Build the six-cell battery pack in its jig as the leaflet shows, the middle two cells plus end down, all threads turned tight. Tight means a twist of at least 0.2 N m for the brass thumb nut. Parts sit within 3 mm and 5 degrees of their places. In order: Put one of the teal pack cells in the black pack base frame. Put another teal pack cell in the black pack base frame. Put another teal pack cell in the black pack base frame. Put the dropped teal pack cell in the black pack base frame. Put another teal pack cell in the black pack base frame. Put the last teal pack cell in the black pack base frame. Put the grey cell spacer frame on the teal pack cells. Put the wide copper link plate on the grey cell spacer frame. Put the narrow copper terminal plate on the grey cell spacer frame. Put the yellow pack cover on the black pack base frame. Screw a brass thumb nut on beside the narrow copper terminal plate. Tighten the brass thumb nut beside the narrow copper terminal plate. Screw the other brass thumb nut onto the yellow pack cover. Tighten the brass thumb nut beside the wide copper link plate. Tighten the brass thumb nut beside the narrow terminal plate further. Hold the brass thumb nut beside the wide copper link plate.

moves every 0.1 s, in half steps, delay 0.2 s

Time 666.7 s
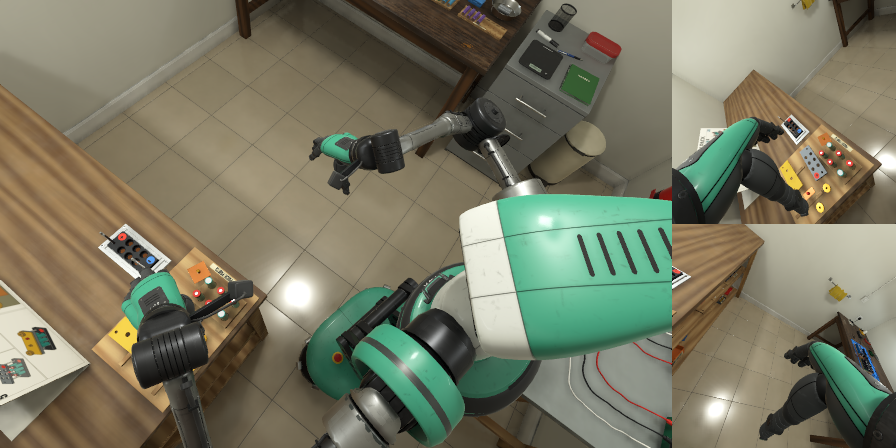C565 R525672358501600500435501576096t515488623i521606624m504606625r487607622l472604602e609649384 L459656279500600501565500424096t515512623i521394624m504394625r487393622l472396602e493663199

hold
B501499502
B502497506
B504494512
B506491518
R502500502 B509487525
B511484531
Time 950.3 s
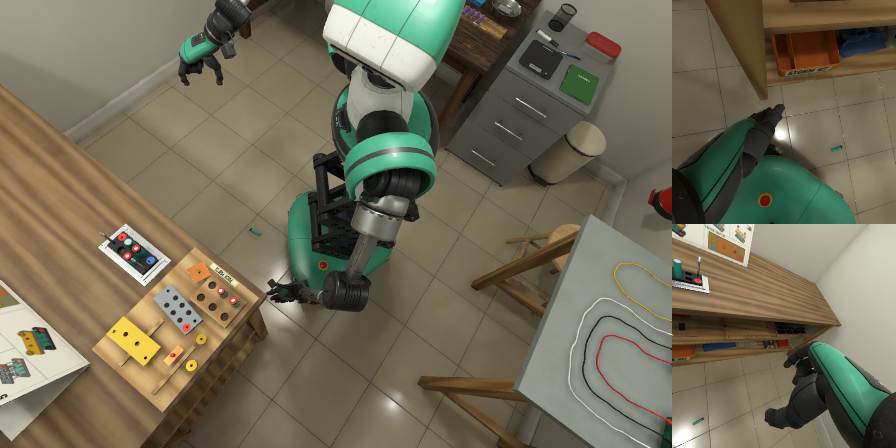C565 R442687439500600500400500490046t515505624i515589626m506544574r490540566l479539560e509640517 L497832340494560579536427558029t555396575i526356597m505347602r482355598l460377585e532707298

B496494412
B495494413
B495493414
B496493416
B496494418
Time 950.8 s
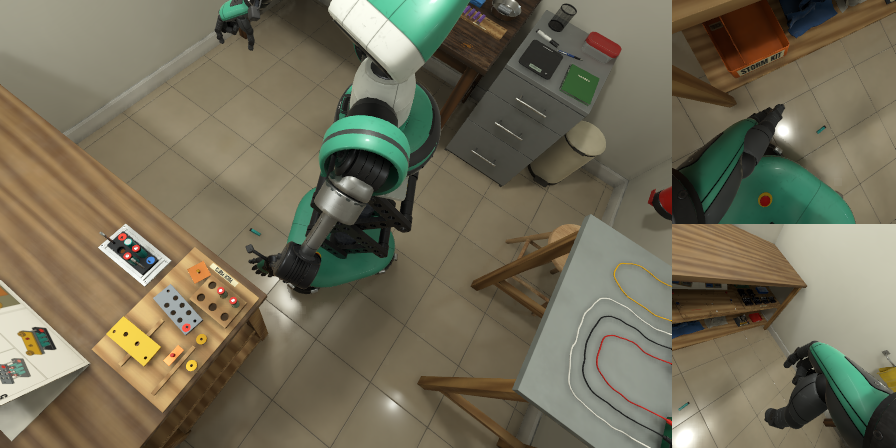C565 R462687477500600500402500522046t515505624i515589626m506544574r490540566l479539560e550640530 L483832366519560577553427544029t555396575i526356597m505347602r482355598l460377585e504707315

B496495420
B497495424
B497495428
B497494433
B497495438
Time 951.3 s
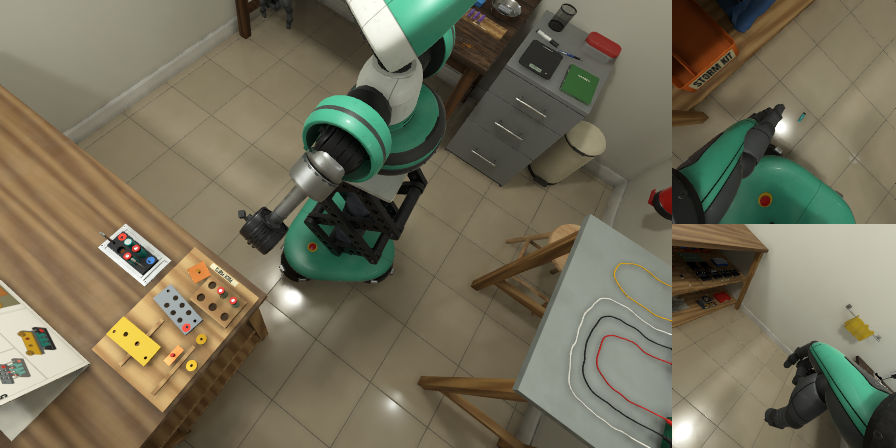C565 R487686503500600500411500546046t515505624i515589626m506544574r490540566l479539560e582640531 L478832390538560570562427529029t555396575i526356597m505347602r482355598l460377585e487707333

B497496443
B497496449
B498496455
B499497462
B499498469
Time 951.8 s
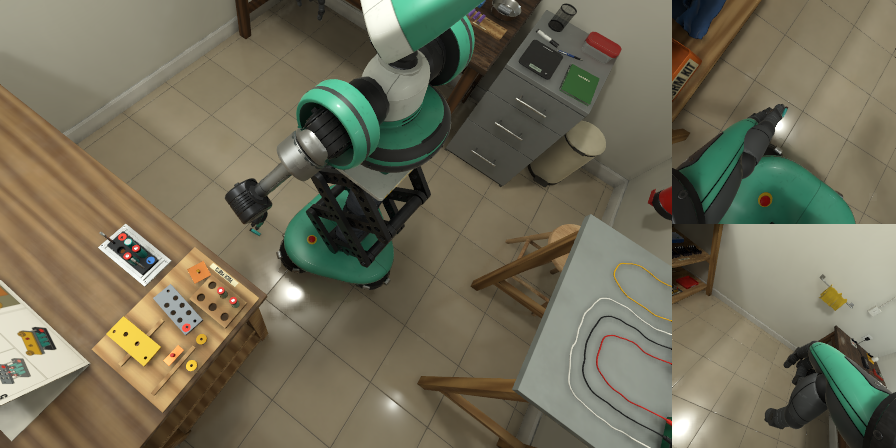C565 R512686518500600500423500564046t515505624i515589626m506544574r490540566l479539560e612640526 L479832409552560560567427515029t555396575i526356597m505347602r482355598l460377585e475707353

B499498476
B499499483
B499499491
B499502495
B499509490
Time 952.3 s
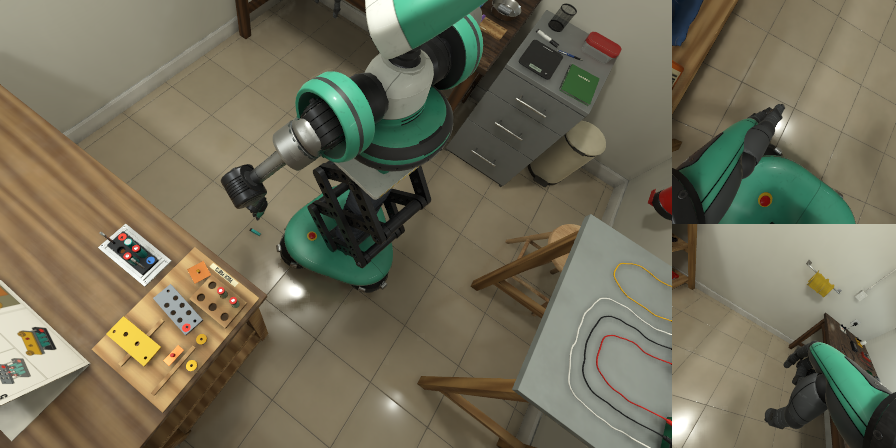C565 R524687523500600500429500571046t515505624i515589626m506544574r490540566l479539560e626640521 L481832418558560555568427509029t555396575i526356597m505347602r482355598l460377585e471707364

B498519478
B496530466
B495539456
B495545448
B495549443
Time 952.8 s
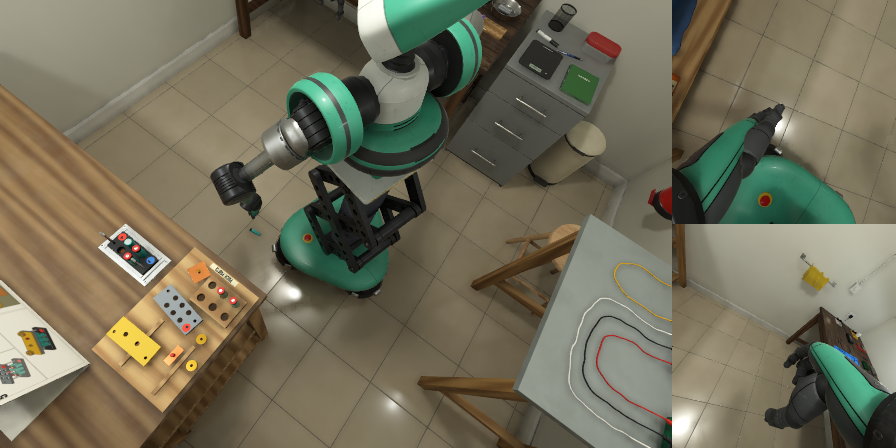C565 R526687520500600500435500576046t515505624i515589626m506544574r490540566l479539560e627640512 L476832418561561551569427504029t555396575i526356597m505347602r482355598l460377585e464707365

B494551441
B494551442
B495547446
B496541452
B496532462
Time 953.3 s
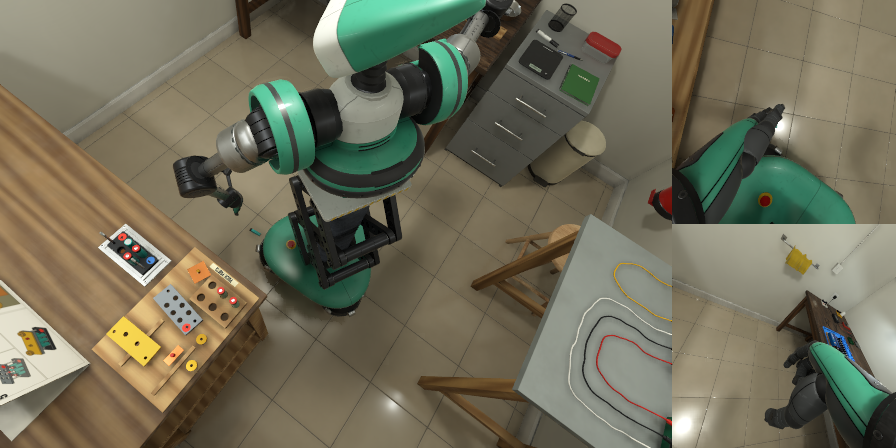C565 R532686506500600500454500589046t515505624i515589626m506544574r490540566l479539560e629640474 L460832418571560536568427488029t555396575i526356597m505347602r482355598l460377585e435707370

B497523474
B498512487
hold
hold
hold
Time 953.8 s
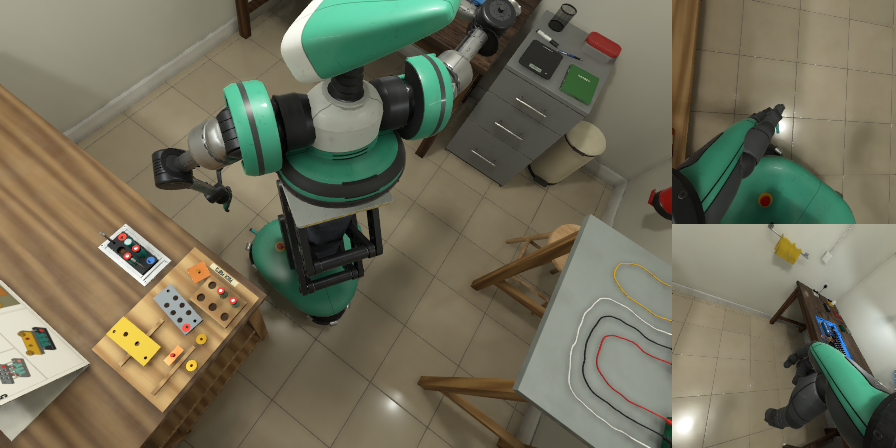C565 R532686501500600500461500592046t515505624i515589626m506544574r490540566l479539560e627640461 L454832420574560530566427482029t555396575i526356597m505347602r482355598l460377585e425707373

hold
hold
hold
hold
hold
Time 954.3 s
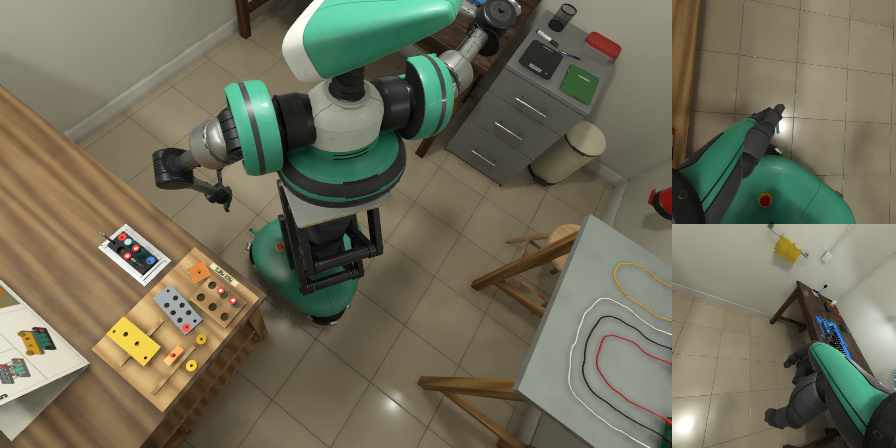C565 R533687501500600500461500592046t515505624i515589626m506544574r490540566l479539560e627640461 L454832420574560530566427483029t555396575i526356597m505347602r482355598l460377585e425707373

R500504500 L500504500
R500512500e499524506 L500512498e498510502
R500522500e500544510 L501522496e492520509
R500534502498500500500e500558512 L500532498e490528511
R499540504e500562512 L500540500e492538509
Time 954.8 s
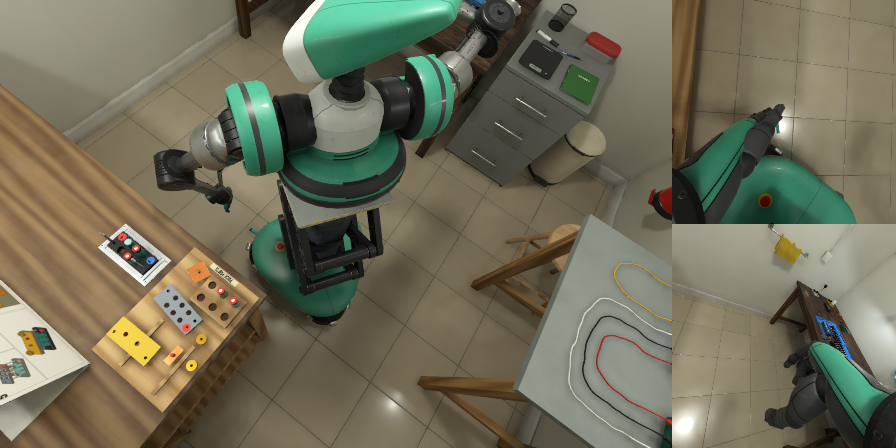C565 R533689501500600500461500592046t515505624i515589626m506544574r490540566l479539560e627645462 L455834419574560530566427483029t555396575i526356597m505347602r482355598l460377585e425709374

R500550502e500568514 L500548498498500500500e495548505
R500558500e500572514 L500556498e501556496
R500554500e500568514 L500552498e498554500
R500546500e500562512 L500546498e491546509
R500540500e498560512 L498542500e486540514
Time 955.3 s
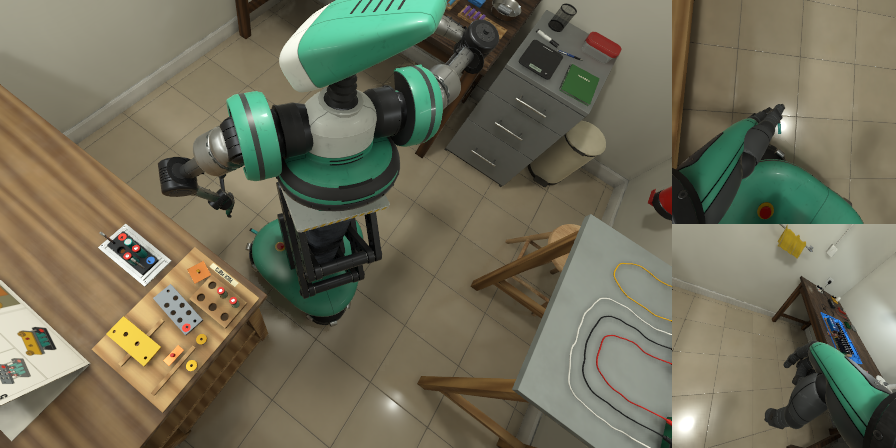C565 R533703502500600499461501592046t515505624i515589626m506544574r490540566l479539560e627662465 L455847419574561529566427484029t555396575i526356597m505347602r482355598l460377585e425722374

R500544500498500500500e498560514 L498544498e488542514
R500546500e498560514 L500544498e488544510
R500546500e498560514 L502544500e489546508
R500542500e498560514 L502542502e486544512
R500542500e498560514 L500544500e486544512
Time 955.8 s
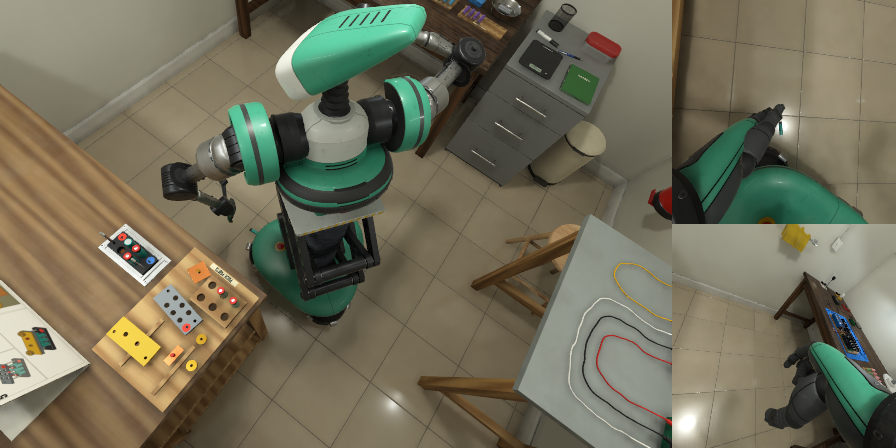C565 R533715502500600499461501592046t515505624i515589626m506544574r490540566l479539560e627678469 L455859418574561529566427483029t555396575i526356597m505347602r482355598l460377585e422733377

R500546500e498560514 L500544498e487546508
R500544498e497560516 L500542498500500498500e484544510
R500542500e497560516 L500542500e484544510
R500544500e495562517 L500544502e487546508
R500544500e495562517 L502544500e487546506
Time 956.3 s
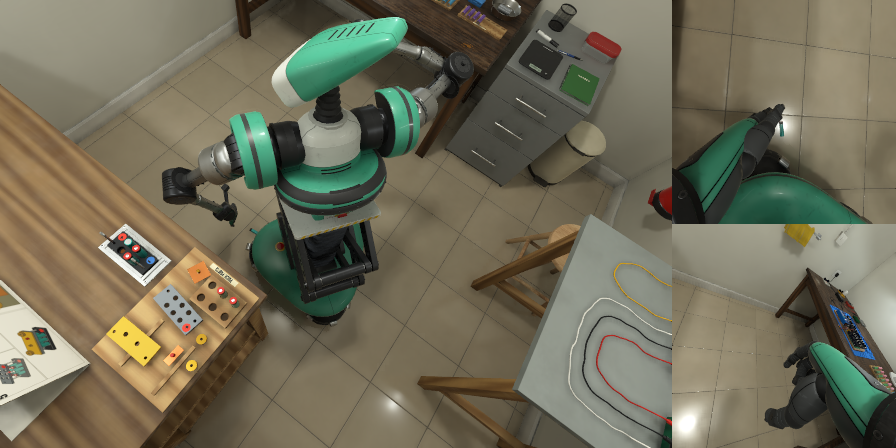C565 R533725502500600499461501592046t515505624i515589626m506544574r490540566l479539560e627691472 L455870418574560529566427483029t555396575i526356597m505347602r482355598l460377585e419743380

R500542500e495562517 L500542500e485544506
R500540500e495560517 L500540500e483544505
R500544500e495562519 L500544500e485546504
R500542498e495564519 L500542502e485546504
R500540498e493564521 L500540502e485546504
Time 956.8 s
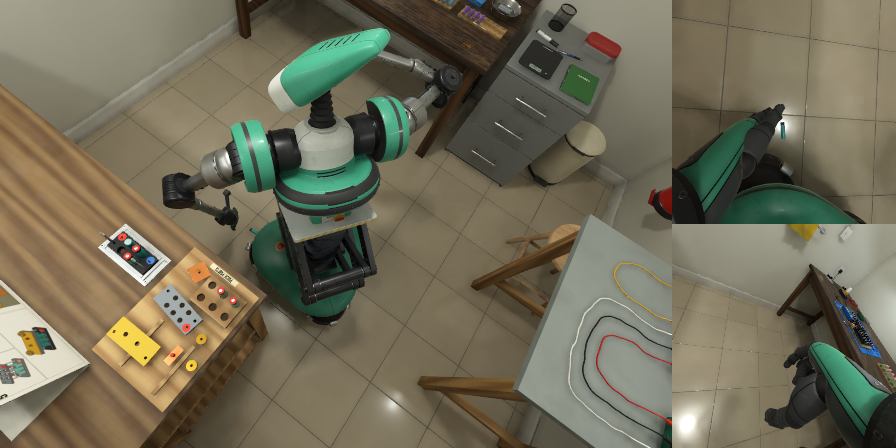C565 R533736502500600499461501592046t515505624i515589626m506544574r490540566l479539560e626707476 L455881418574560529566427484029t555396575i526356597m505347602r482355598l460377585e415755382

R500538498e492564523 L499538504e486544502
R500538500e483578528 L499538504e486544502
R499540504498500498500e481582531 L499530504502500500500e482538501
R499540506496500497500e483566528 L499522506e482530499
R499528504e491538517 L499512504502500500500e489518494
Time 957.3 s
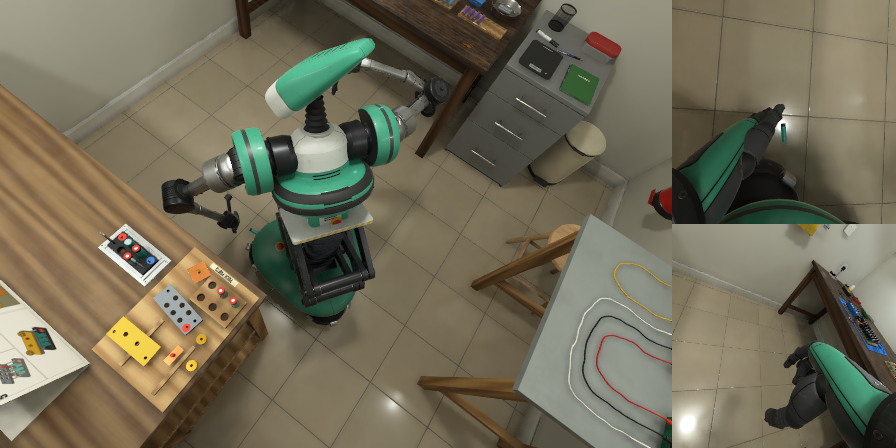C565 R533748502500600498461502592046t515505624i515589626m506544574r490540566l479539560e623729483 L455892419574561529566427483029t555396575i526356597m505347602r482355598l460377585e410768383

R500510502498500500500 L499502506
hold
hold
hold
R500504500
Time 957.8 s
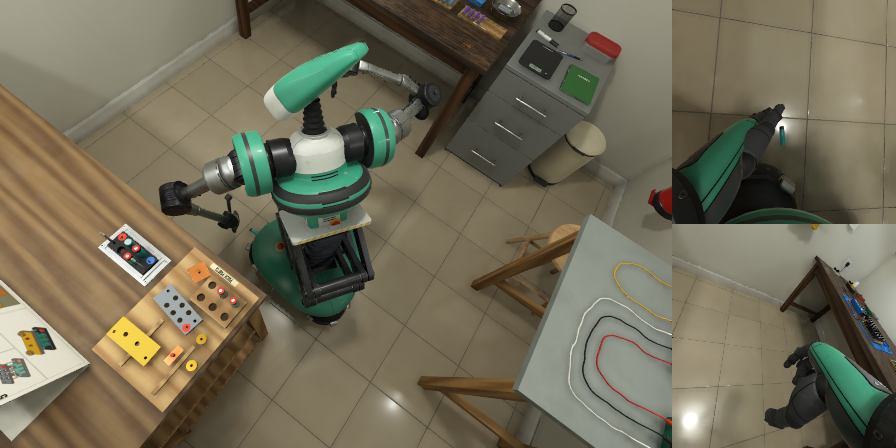C565 R533751503501600497461503592046t515505624i515589626m506544574r490540566l479539560e621734485 L454893420574561530567427483029t555396575i526356597m505347602r482355598l460377585e408770383

L500500498i501498498
Lt503502501i502498497
Lt507506504i504498497m500498498r499499499l499500500
Lt511511507i506498497m501497497r497498498l496500499
Lt510512508i506498496m501497496r495498497l493499498
Lt507510508r496498497l492499497
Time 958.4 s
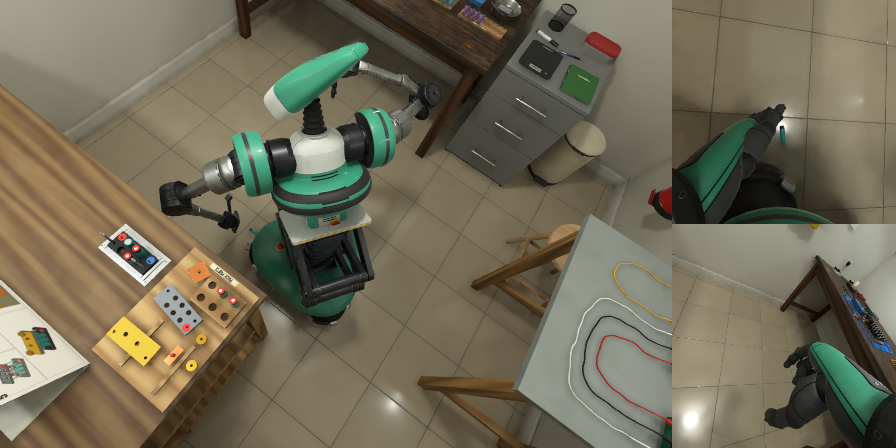C565 R533752503501600497461503592046t515505624i515589626m506544574r490540566l479539560e621734485 L454893420574560530566427483032t558398576i528356597m505346602r482354597l460377585e408770383

Lt502507506
Lt503504503l497500499
Lt502501499
Lt501501500
L500500500502504500500
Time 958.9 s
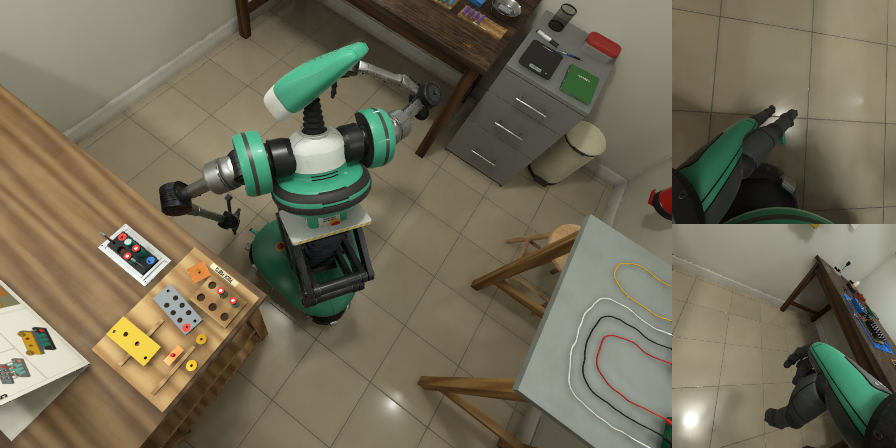C565 R533752503501600497461503592046t515505624i515589626m506544574r490540566l479539560e621734485 L454893420574560530566427483046t568412587i534356596m505346602r477352593l451376583e408771383

L502502500504512503500
L504502499505524507500
L508502501509536509500
L508504499512548512500e504504503
L509506497514558514500e504504503
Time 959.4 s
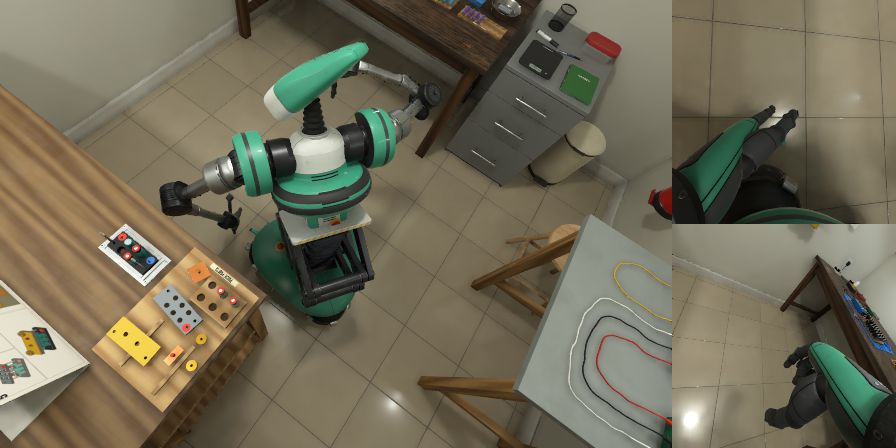C565 R533752503501600497461503592046t515505624i515589626m506544574r490540566l479539560e621734485 L455894419575562522566430473046t568412587i534356596m505346602r477352593l451376582e408771384

L507506495517568519500e503504507
L505508495521578522500
L499512492523586524500
L493514491524592526500e500506514
L485516490526600528500e502504512
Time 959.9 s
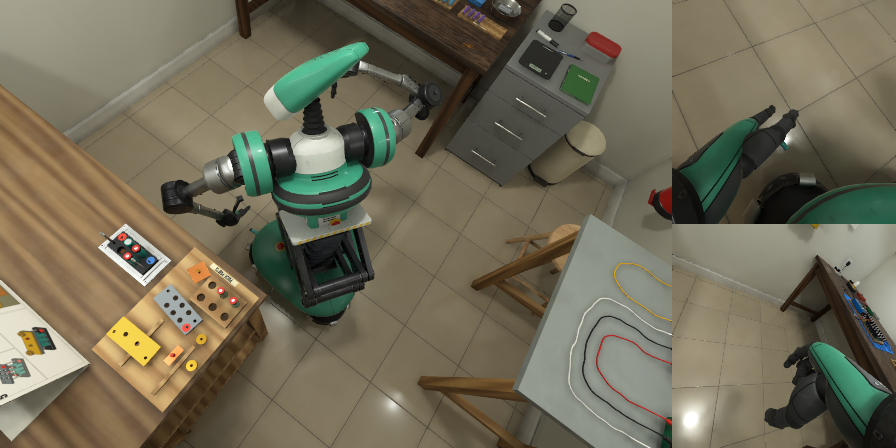C565 R533752503501600497461503592046t515505624i515589626m506544574r490540566l479539560e622734485 L457896418570571492549445433046t568412587i534356596m505346602r477352593l451376582e409772385

L479518491526606528500e502504514
L473518494527612531500e503504519
L467522493527618531500e503508521
L464526498526626530500
L466534499522638530500
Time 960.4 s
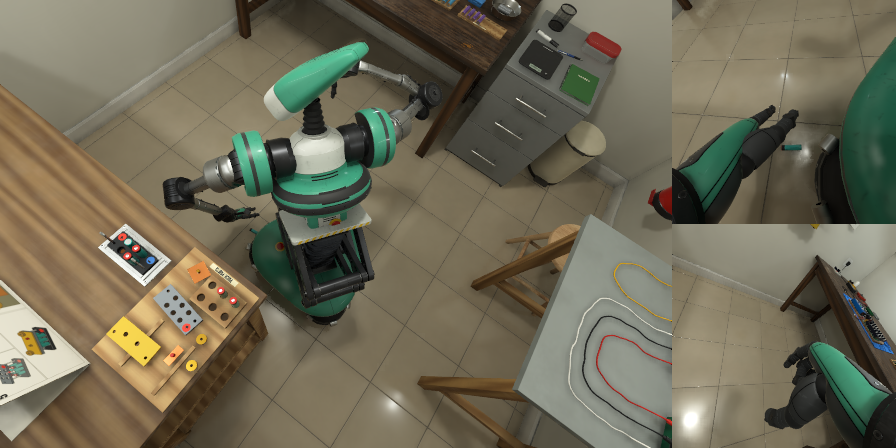C565 R533752503501600497461503592046t515505624i515589626m506544574r490540566l479539560e622734485 L451901414526590465481469407046t568413587i534356596m505346602r477352593l451376582e409773389

L471538502514644527500e522528538
L483540503502638525500e534536540
L493540507492620525500e544542543
L497534516485596528500e553542549
L499526522482576534500e557542548
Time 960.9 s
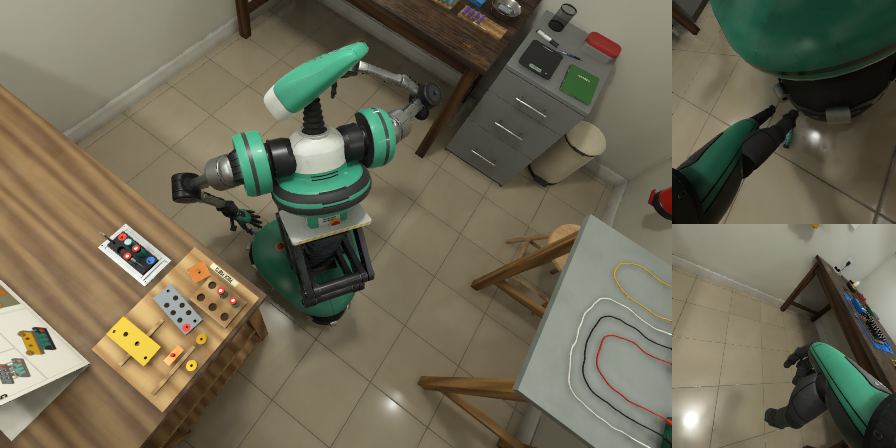C565 R533752503501600497461503592046t515505624i515589626m506544574r490540566l479539560e622734485 L442911415464593491407463490046t568413587i534356596m506346602r477352593l451376582e416781401

L499516534486564538500e558538544
L499508544492554539500i502497495e556532539
L497498554498544536500i501497496e553526535
L499490557501536535500e548518528
L502486551503528531500i500498497e541516523
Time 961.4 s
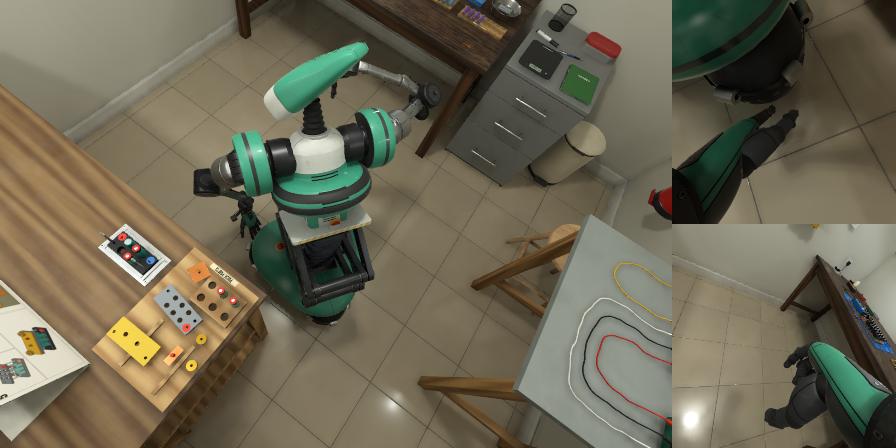C565 R533752503501600497461503592046t515505624i515589626m506544574r490540566l479539560e621734485 L440916423440579510432443546046t568413587i534356597m506346602r477352593l451376582e427789410

L503488543504520525500e534512518
L503488533505514517500e524508512
L503492521502508511500e515504506
L503496509
hold
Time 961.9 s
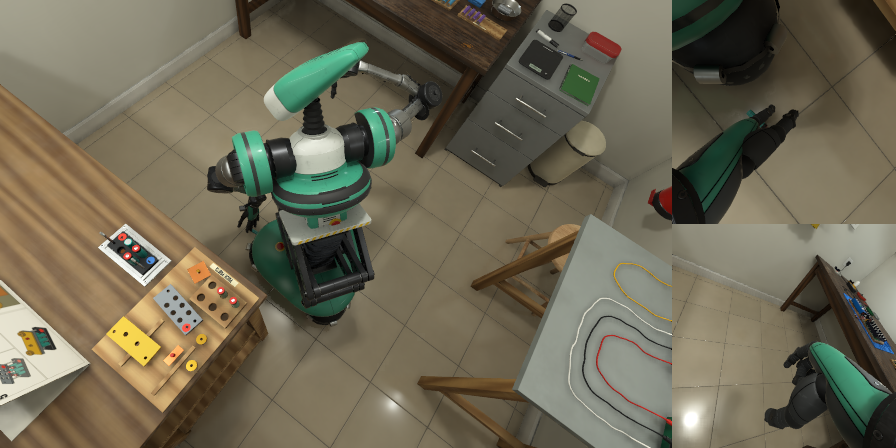C565 R533752503501600497461503592046t515505624i515589626m506544574r490540566l479539560e622734485 L439913436427562529462429559046t568413587i534356596m506346602r477352593l451376582e437792416

hold
L500500500502500500500
L500500498
L493496495500490500500
L483492491500476500500
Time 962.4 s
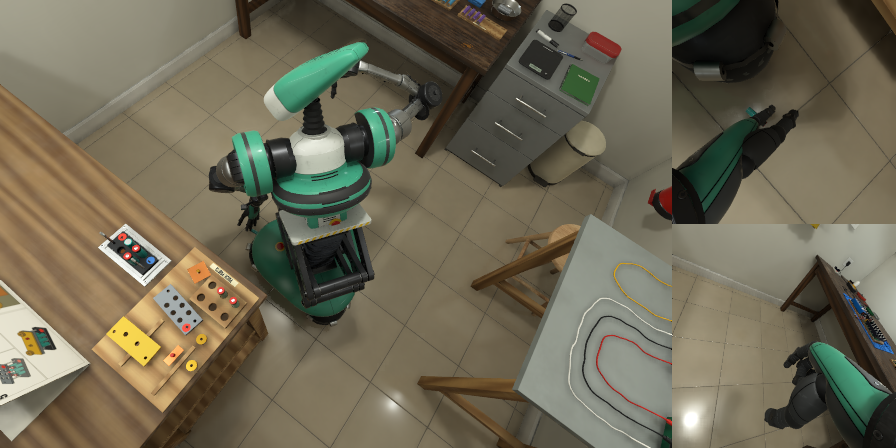C565 R533752503501600497461503592046t515505624i515589626m506544574r490540566l479539560e622734485 L439912438426561530464427559046t568413587i534356596m506346602r477352593l451376582e438792416

L472490487502460500500
L466488482502448500500
L465486478500440498500
L467484477500438498500
L474486474500438500500
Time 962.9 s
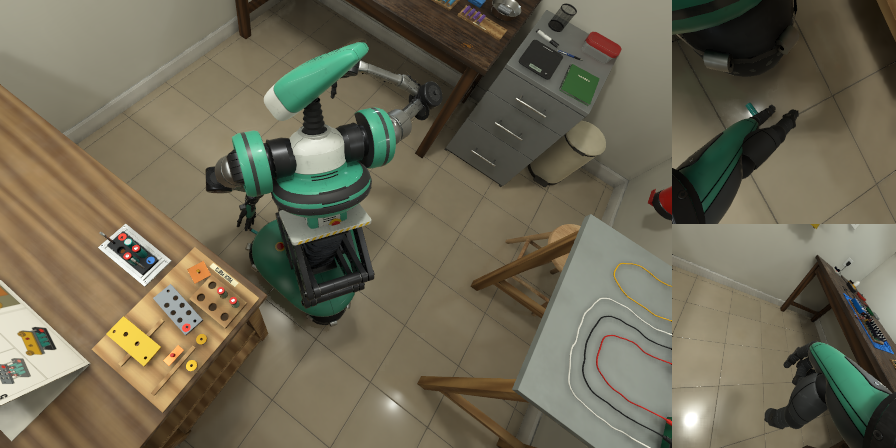C565 R533752503501600497461503592046t515505624i515589626m506544574r490540566l479539560e622734485 L434911434421560510450427547046t568413587i534356596m506346602r477352593l451376582e434791415

L480488473500438500500
L484490471500438500500e480490489
L491492470500440500500
L498494471500440500500
L503494470500438500500
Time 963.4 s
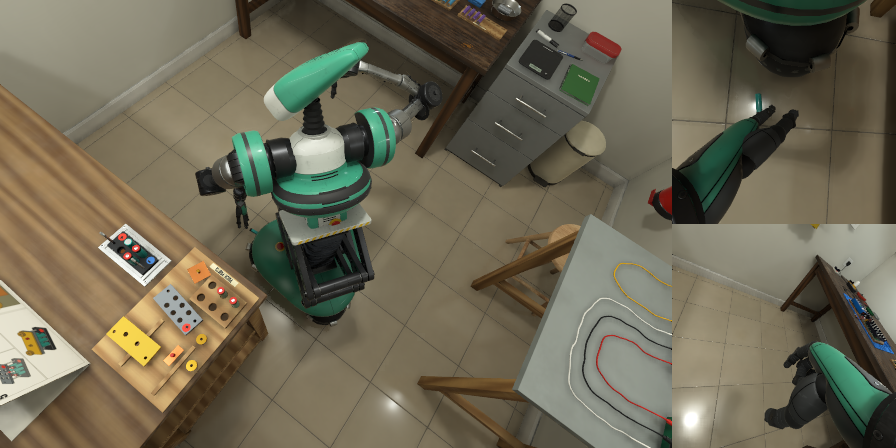C565 R533752503501600497461503592046t515505624i515589626m506544574r490540566l479539560e622734485 L428907426428561466432427513046t568413587i534356596m506346602r477352593l451376582e428789411

L509496471500438500500
L515500470500438500500
L523504473500440500500
L526504474500440500500
L534508475502438500500
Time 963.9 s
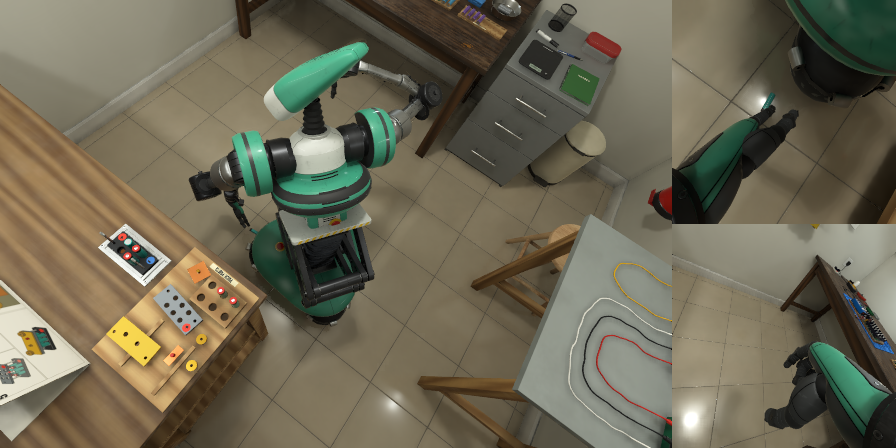C565 R533752503501600497461503592046t515505624i515589626m506544574r490540566l479539560e622734485 L430906417457561433436428475046t568413587i534356596m506346602r477352593l451376582e425788405

L536510477502438500500e496500473
L542512480500440500500e500502476
L545516483500440498500e504506472
L549520484500438498500e511510469
L551520488500438500500
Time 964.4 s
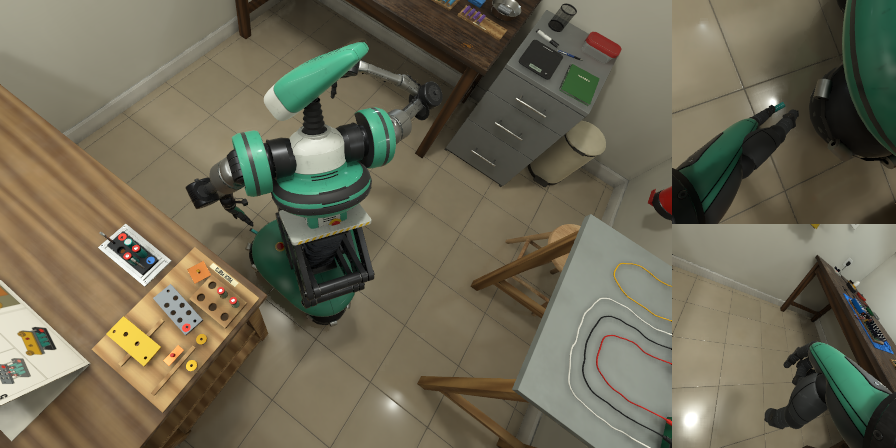C565 R533752503501600497461503592046t515505624i515589626m506544574r490540566l479539560e622734485 L442909411503561421462428442046t568413587i534356596m506346602r477352593l451376582e425789396

L554522492500438500500
L556526493502440500500
L555530497502440500500
L555530501500438500500
L556532505500438500500
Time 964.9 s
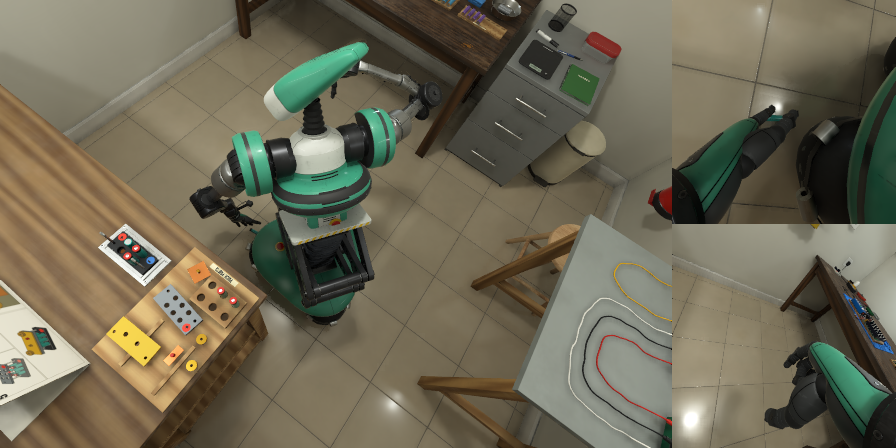C565 R533752503501600497461503592046t515505624i515589626m506544574r490540566l479539560e622734485 L456914409541561432494428431046t568413587i534356596m506346602r477352593l451376582e429791390

L554534507500440500500
L546530505502450500500
L534522505502462500500
L517514505500478500500
L508506503500490500500
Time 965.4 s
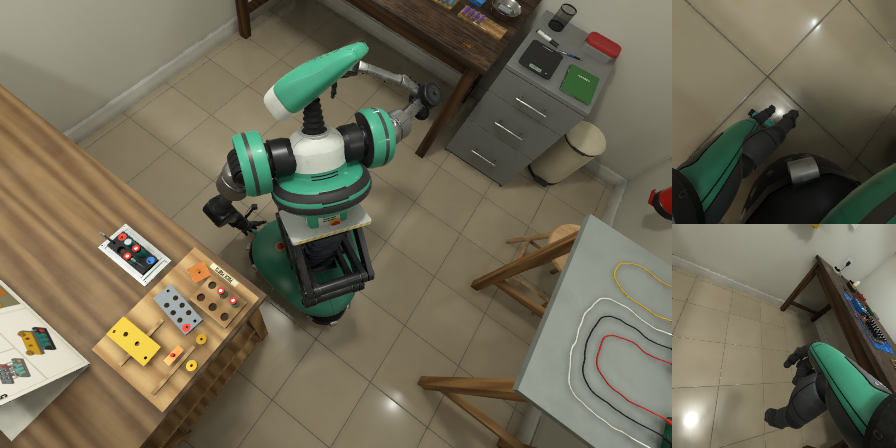C565 R533752503501600497461503592046t515505624i515589626m506544574r490540566l479539560e622734485 L470922411570561463530428438046t568413587i534356596m506346602r477352593l451376582e440797386

hold
hold
hold
Rt500499500i501502500m500500502
Rt500494500i503507500m499502517
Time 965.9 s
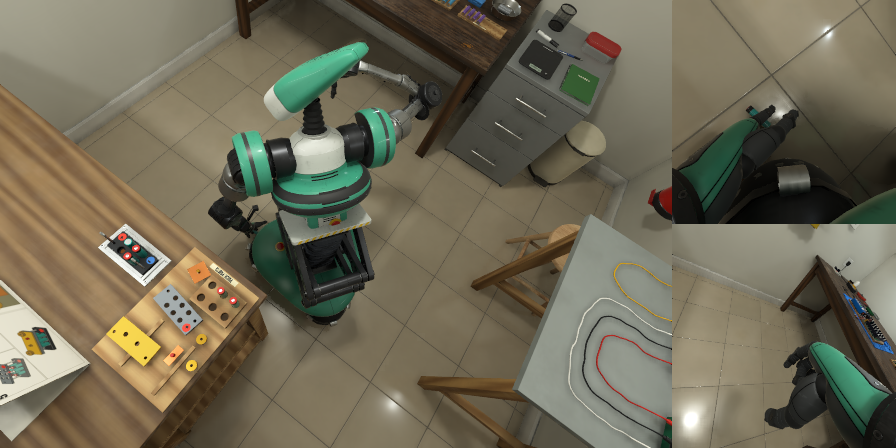C565 R533752503501600497461503592046t515505624i515589626m506544574r490540566l479539560e621734485 L473924412574561471536428441046t568413587i534356596m506346602r477352593l451376582e444798385

Rt500488500i506511500m499522541
Rt500485499i506512500m500544546
Rt500488498i505507499m501554533
Ri503506499m501538513
Rm501524501
hold
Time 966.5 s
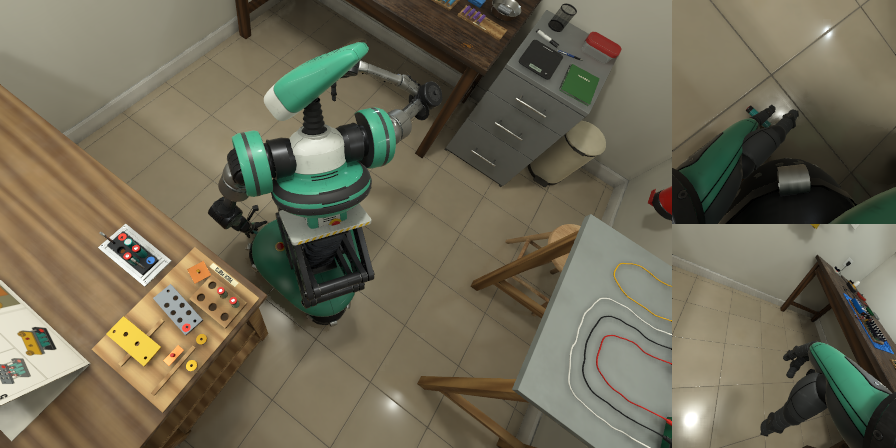C565 R533752503501600497461503592092t515489623i522602625m506590626r490540566l479539560e622734485 L473924412574561471536428441046t568413587i534356596m506346602r477352593l451376582e444798385

hold
hold
Rm500501500
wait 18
R487502504495500505500t500510502i500496501m500495500
R472506510490502513500t500516502i500490501m500490500
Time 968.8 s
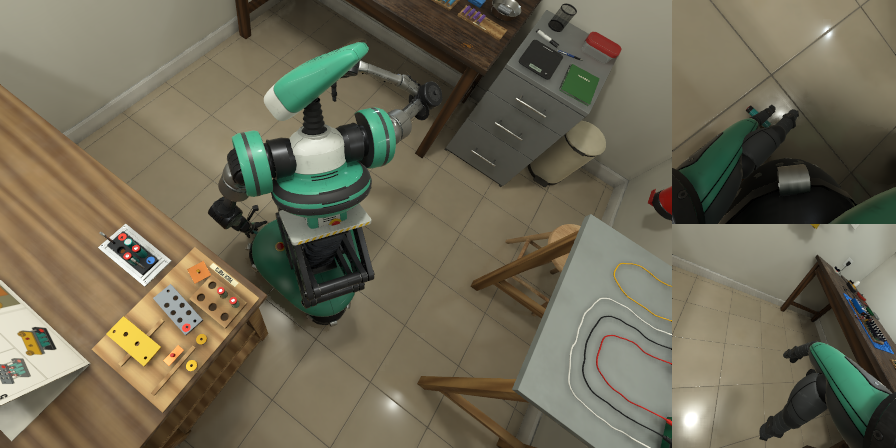C565 R533752503501600497461503592096t515488623i523606624m506606625r490540566l479539560e622734485 L473924412574561471536428441046t568413587i534356596m506346602r477352593l451376582e444798385

R459510516487502518500t500516501i500488500m500488500
R453510517484504522500t500512500m500488500
R448512518480504523500t500510500i501492499m500488500
R448514520480506525500t500513500i501489500m500488500
R448514520480506525500t500508500i500486500m500488500
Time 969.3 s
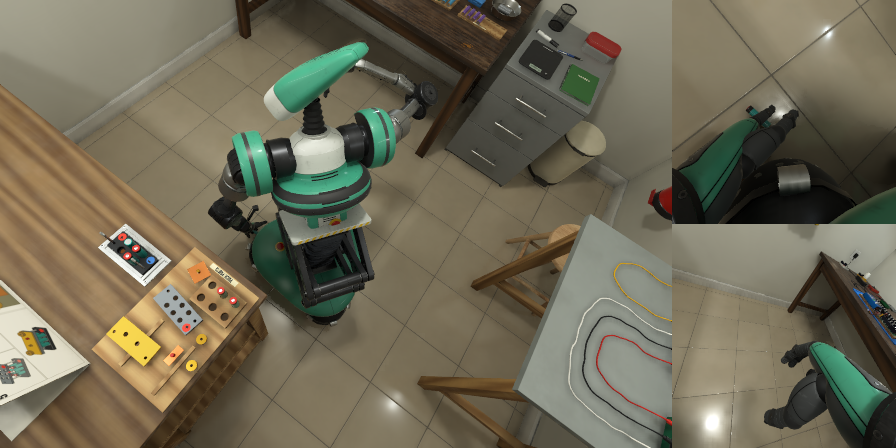C565 R523754505488598486462509592071t515506624i523592625m506592625r490540566l479539560e617738488 L473924412574561471536428441046t568413587i534356596m506346602r477352593l451376582e444798385

R448516520480508525500i500487500m500488500
R452518521478508525500t500502500i500495500m500495500
R454518521478508523500t500502500i500496500m500496500
R456518519478510523500t500503500m500498500
R456520519478510521500t500501500i500499500m500499500
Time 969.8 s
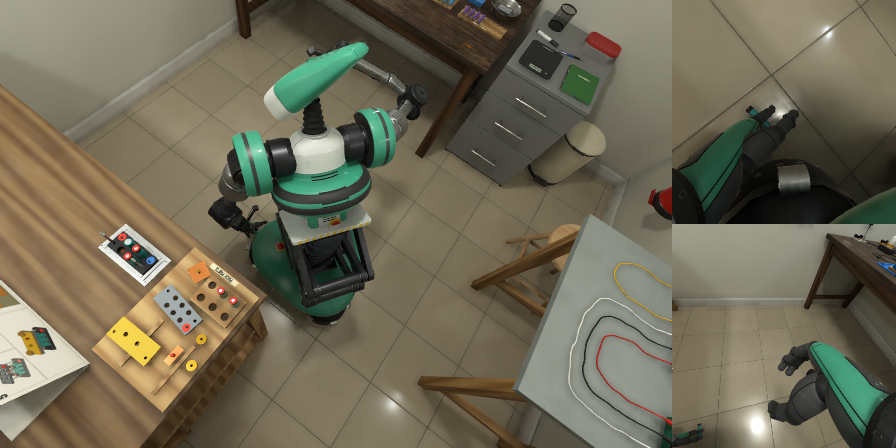C565 R509758510466589468465520592046t515516625i524576625m506576625r490540566l479539560e612745491 L473924412574561471536428441046t568413587i534356596m506346602r477352593l451376582e444798385

R458522520478510521500t501510499i499495500m500495499r500500499l500500498
R460522520478512521500t500502500i500499500m500499500r500500501l501500500
R463526518479512519500t501510498i500495499m500495499r500500499l500500499
R462528520479512519500t500497500i500502500m500502500r500500501l500500501
R464530521477514519500
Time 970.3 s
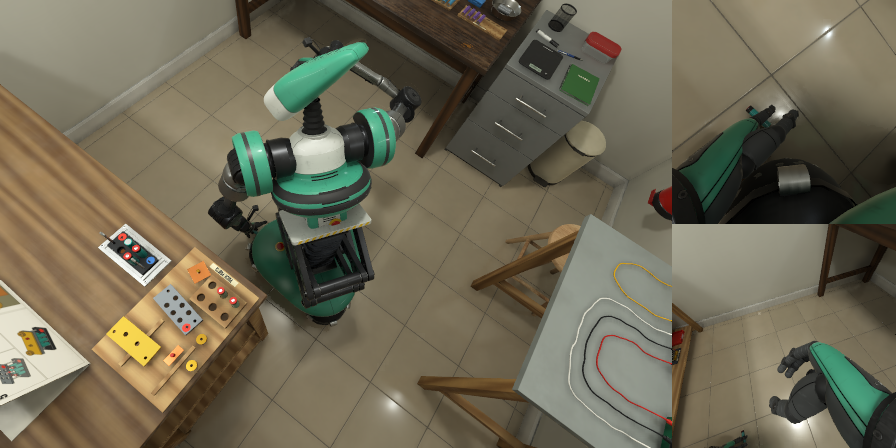C565 R498763514450575456468531590035t515522624i523572625m506572625r490540565l479539559e608750492 L473924412574561471536428441046t568413587i534356596m506346602r477352593l451376582e444798385

R466532521477516519500i500503501m500503501
R469534519477516519500
R469536519477514517500
R471538518477514517500
R473540518477516515500
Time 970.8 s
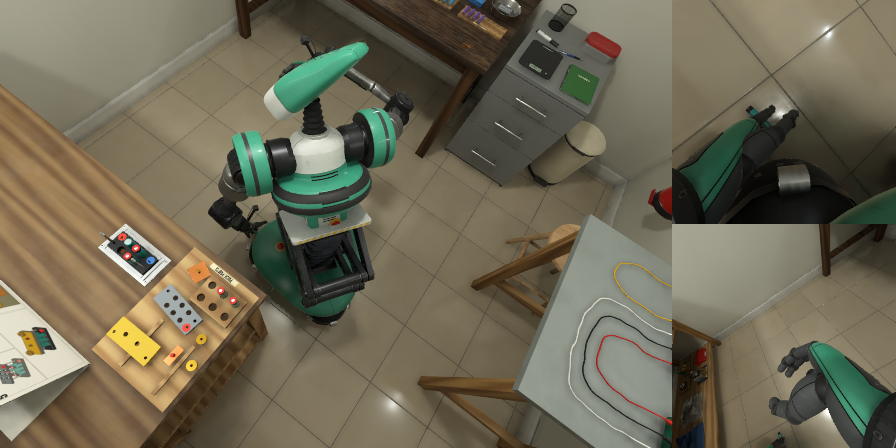C565 R488770519433555450473545585039t515520624i523574626m506574625r490540566l478539560e603758491 L473924412574561471536428441046t568413587i534356596m506346602r477352593l451376582e444798385

R475542516477516515500
R475542516477516515500
R475546514476518512500
R478550513476518512500
R480552511476518512500
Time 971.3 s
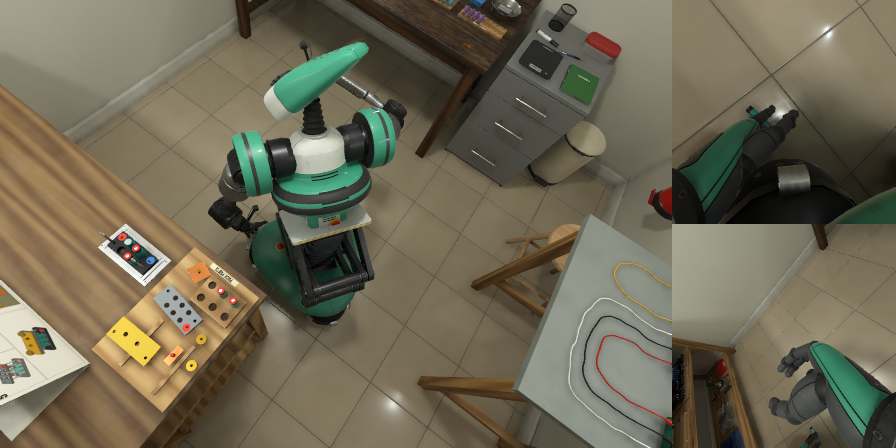C565 R480780524420534450477559577040t515520624i524574626m506574625r490540566l478539560e598766489 L473924412574561471536428441046t568413587i534356596m506346602r477352593l451376582e444798385

R482554511476518512500
R484558510476518510500
R485560506476518510500
R485562504476520508500
R486564502474520508500
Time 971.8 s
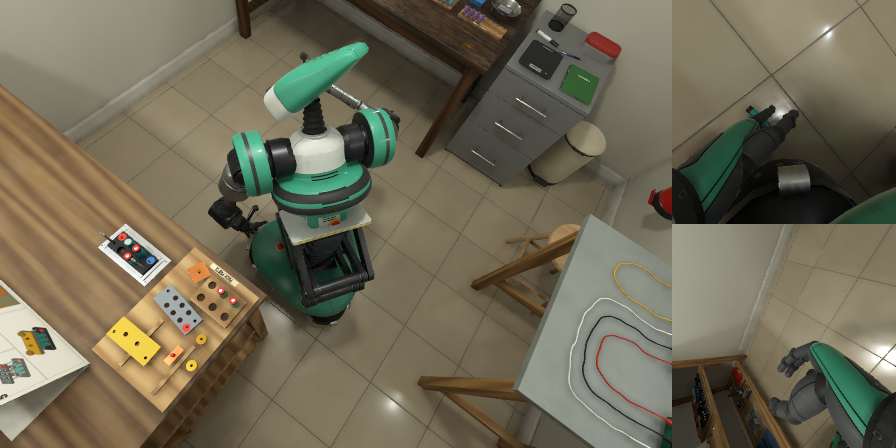C565 R474795527410513459482574564040t515520624i524574626m506574625r490540566l478539560e593776484 L473924412574561471536428441046t568413587i534356596m506346602r477352593l451376582e444798385

R488568498474520508500
R491570494474520508500
R493572491475520506500
R494572489475520504500
R494572487477520504500
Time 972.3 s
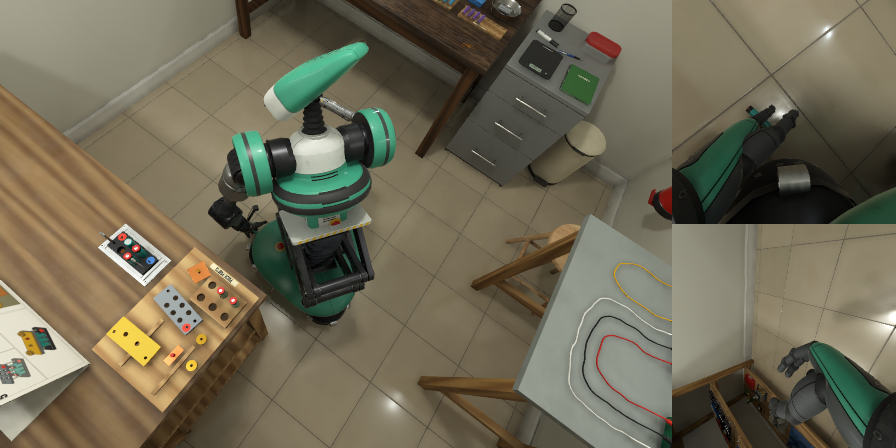C565 R471810527404500473485585550040t515520624i524574626m506574625r490540566l478539560e590782479 L473924412574561471536428441046t568413587i534356596m506346602r477352593l451376582e444798385

R495572483477520504500
R498576477475520504500
R498578473475520504500
R501580470475520502500
R499580465473520502500
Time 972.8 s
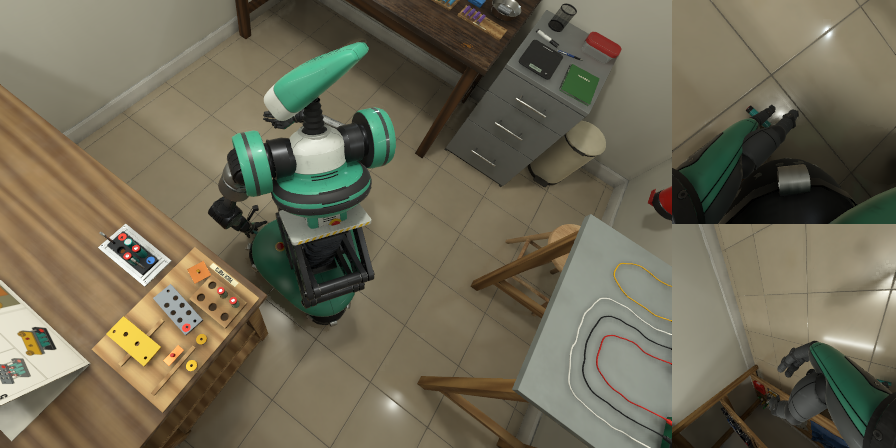C565 R469831524401491493489595530040t515520624i524574626m506574625r490540566l478539560e585791469 L473924412574561471536428441046t568413587i534356596m506346602r477352593l451376582e444798385

R502582460474520500500
R503582456474520500500
R504578452476520500500
R504576450476520498500
R507574446476518498500
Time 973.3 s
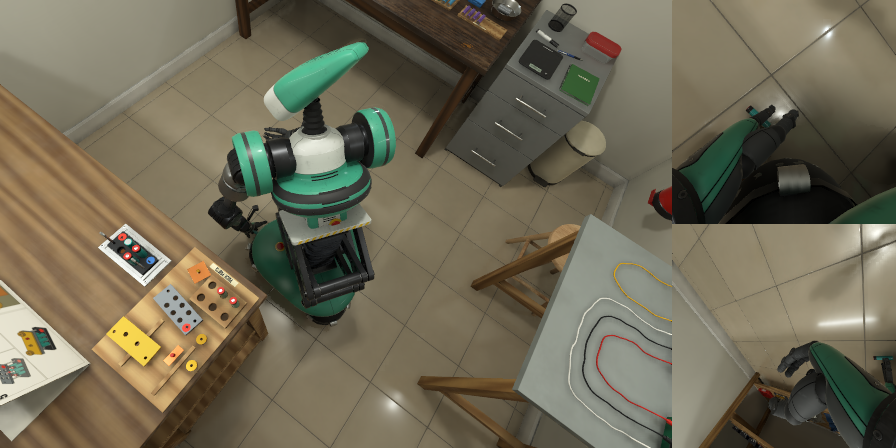C565 R470853514401491513492599509040t515520624i524574626m506574625r490540566l478539560e580796460 L473924412574561471536428441046t568413587i534356596m506346602r477352593l451376582e444798385

R507568446478516499500
R504544464486510498500
hold
R500500500
R500498500500500500500
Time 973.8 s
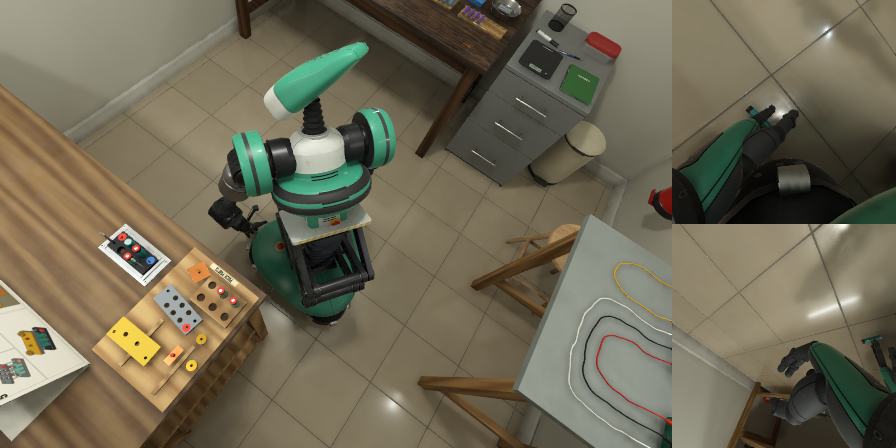C565 R471868503404496527494600494040t515520624i524574626m506574625r490540566l478539560e578799453 L473924412574561471536428441046t568413587i534356596m506346602r477352593l451376582e444798385

hold
Re504494515
Re507488530
Re508486536
Re507488533
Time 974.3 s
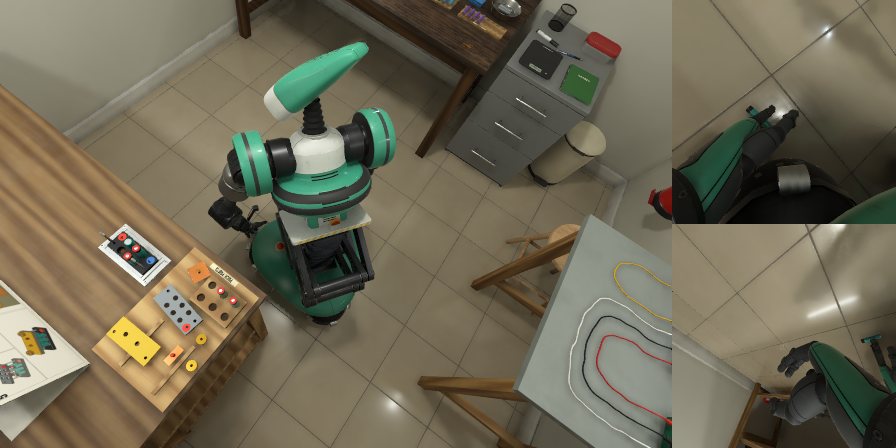C565 R471868503404496527494600493040t515520624i524574626m506574625r490540566l478539560e578799454 L473924412574561471536428441046t568413587i534356596m506346602r477352593l451376582e444798385

R502514488496504499500e503494521
R504538462486510498500e492502497
R507558440480514497500e486508484
R507562432478516499500e483508481
R509560429478516497500e481504493
